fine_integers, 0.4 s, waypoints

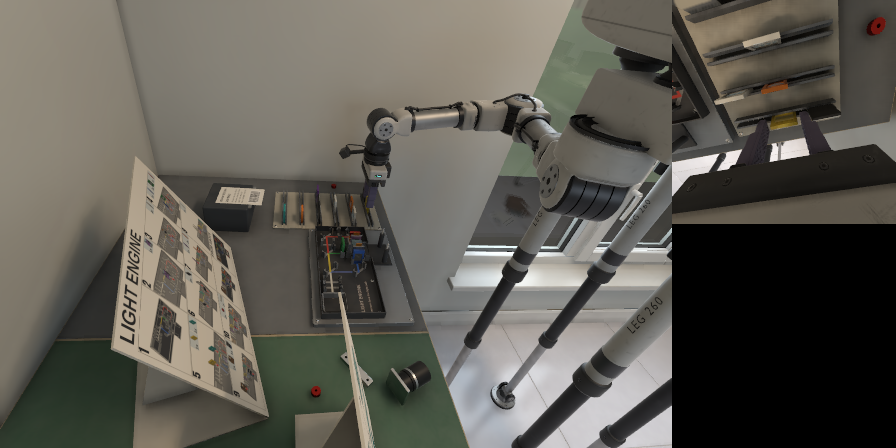R 517 -354 850, 0 0 -100, 0 -100 0, 44. Base. Camera 751 476 1389, -14 -79 -60, -99 10 10
51683,-35399,85039,31385,-53,-67,4389,0,0,0

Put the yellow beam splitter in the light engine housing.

51683,-35398,84739,31378,-49,-62,388,18,-9,6
